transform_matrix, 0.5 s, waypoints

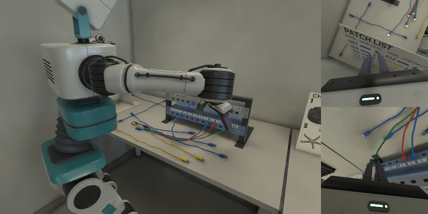R 578 -360 122, 46 -20 -87, 40 92 0, 13. L 414 525 269, 24 -24 -94, -70 -71 0, 23. Base. Camera -152 -754 530, 58 73 -36, 78 -62 0
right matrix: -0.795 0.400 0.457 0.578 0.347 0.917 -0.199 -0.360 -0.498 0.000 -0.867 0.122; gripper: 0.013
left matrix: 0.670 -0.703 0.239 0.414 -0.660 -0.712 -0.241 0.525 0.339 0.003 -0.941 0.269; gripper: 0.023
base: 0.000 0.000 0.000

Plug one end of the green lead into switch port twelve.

right matrix: -0.852 -0.198 0.486 0.609 -0.172 0.980 0.098 -0.355 -0.495 0.000 -0.869 0.102; gripper: 0.000
left matrix: 0.670 -0.703 0.239 0.414 -0.660 -0.712 -0.240 0.525 0.339 0.003 -0.941 0.269
